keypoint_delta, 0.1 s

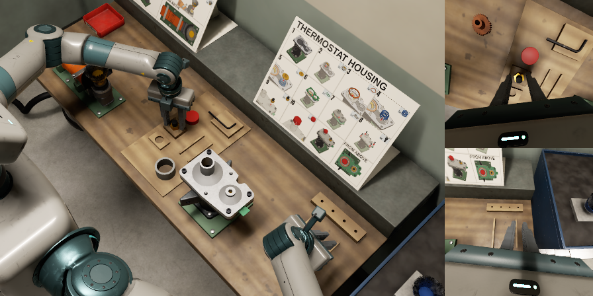R 264 1244 515, 52 78 35, 56 0 -83, 18. L -147 1354 952, 0 100 0, 95 0 -31, 40. Base. Camera 2234, 0 84 54, 100 0 0

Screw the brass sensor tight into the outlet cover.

R500500500500500500500500500 L500505500 B500500500
